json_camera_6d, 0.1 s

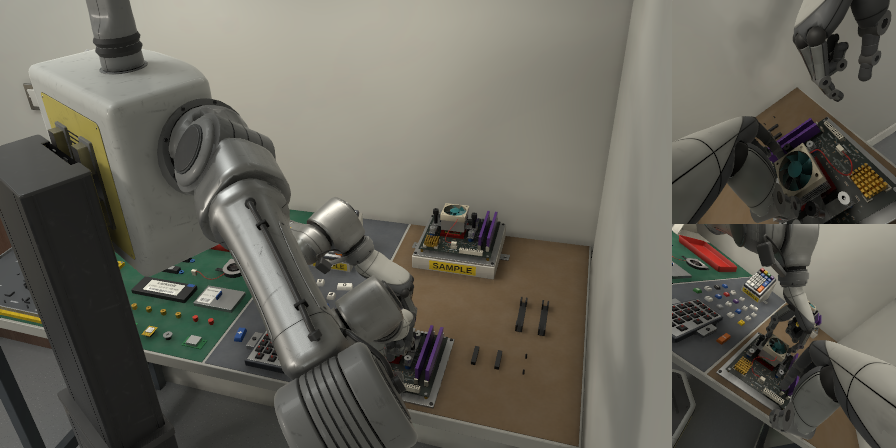R 87 240 1086, 7 86 51, 35 -50 79, 18, tips 15 27 134, 17 75 136, 7 47 80, -11 43 71. L 109 193 1240, 8 87 48, -94 -10 33, 36, tips 13 -14 134, 16 -84 136, 7 -48 68, -11 -47 60. Base. Camera 880, -7 -86 -51
{"right": {"position": [0.087, 0.240, 1.086], "rotation": [-0.934, -0.120, 0.338, 0.351, -0.497, 0.794], "gripper": 0.018, "thumb": [0.015, 0.027, 0.134], "index": [0.017, 0.075, 0.136], "middle": [0.007, 0.047, 0.080], "ring": [-0.011, 0.043, 0.071]}, "left": {"position": [0.109, 0.193, 1.240], "rotation": [-0.336, 0.480, -0.811, -0.939, -0.100, 0.330], "gripper": 0.036, "thumb": [0.013, -0.014, 0.134], "index": [0.016, -0.084, 0.136], "middle": [0.007, -0.048, 0.068], "ring": [-0.011, -0.047, 0.060]}, "base": [0.000, 0.000, 0.000]}

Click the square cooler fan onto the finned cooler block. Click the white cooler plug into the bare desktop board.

{"right": {"position": [0.087, 0.240, 1.086], "rotation": [-0.934, -0.120, 0.338, 0.351, -0.496, 0.794], "gripper": 0.018, "thumb": [0.015, 0.026, 0.134], "index": [0.017, 0.075, 0.136], "middle": [0.007, 0.047, 0.080], "ring": [-0.011, 0.043, 0.071]}, "left": {"position": [0.109, 0.193, 1.240], "rotation": [-0.336, 0.480, -0.811, -0.939, -0.101, 0.329], "gripper": 0.037, "thumb": [0.013, -0.013, 0.134], "index": [0.016, -0.084, 0.136], "middle": [0.007, -0.048, 0.068], "ring": [-0.012, -0.046, 0.060]}, "base": [0.000, 0.000, 0.000]}
